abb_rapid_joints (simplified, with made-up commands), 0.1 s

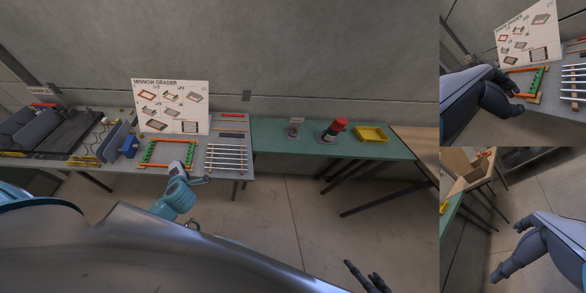R joints -30 73 -52 123 -45 -73 -136, 212 -399 922, 84 22 -49, 0 -91 -42, 96, tips 15 -12 123, 21 106 124, 4 106 125. L joints -19 16 -26 127 -46 -84 91, 330 258 955, 37 4 -93, -50 -83 -24, 24, tips 15 -27 124, 24 -65 126, 6 -67 125. Torso joints 461. Base. Head 18 52. Camera 98 24 1511, 58 20 -79, 32 -95 0
T_ROB_R: MoveAbsJ [-29.8,72.8,-52.2,123.1,-44.7,-72.9,-135.6], v10, fine, tool0;
T_ROB_R: g_MoveTo 96.0;
T_ROB_R: Set_thumb [15.0,-12.0,123.1];
T_ROB_R: Set_index [21.2,105.6,124.3];
T_ROB_R: Set_middle [4.0,106.3,125.3];
T_ROB_L: MoveAbsJ [-18.6,15.8,-25.7,127.4,-45.7,-83.5,91.0], v10, fine, tool0;
T_ROB_L: g_MoveTo 24.4;
T_ROB_L: Set_thumb [15.3,-26.5,124.3];
T_ROB_L: Set_index [24.1,-65.1,125.6];
T_ROB_L: Set_middle [6.3,-66.7,125.4];
Set_torso [461.1];
Set_base [0.0,0.0,0.0];
Set_head [18.5,52.1];

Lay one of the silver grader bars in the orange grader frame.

T_ROB_L: MoveAbsJ [-15.3,15.5,-29.6,123.1,-47.2,-80.2,88.6], v200, fine, tool0;
T_ROB_L: g_MoveTo 18.6;
T_ROB_L: Set_thumb [15.2,-30.4,123.8];
T_ROB_L: Set_index [23.6,-62.4,125.1];
T_ROB_L: Set_middle [6.3,-64.3,125.4];
Set_base [0.1,0.2,0.0];
Set_head [18.4,52.1];
